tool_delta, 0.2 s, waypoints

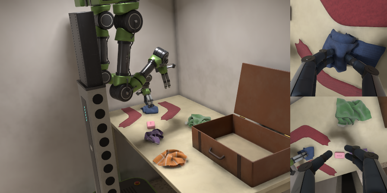R 90 524 1803, 15 98 8, 14 6 -99, 30, tips 0 -24 145, 12 23 146, -12 23 146. L -39 767 2099, 15 94 -31, -41 34 85, 23, tips 0 22 145, 12 -18 147, -12 -18 146. Base. Camera 815, -3 31 95, 100 9 0

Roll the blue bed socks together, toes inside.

R500500500500500500501t500500500m500500500 L500504499493500500510t500503500i500492500m500493500 B500500500
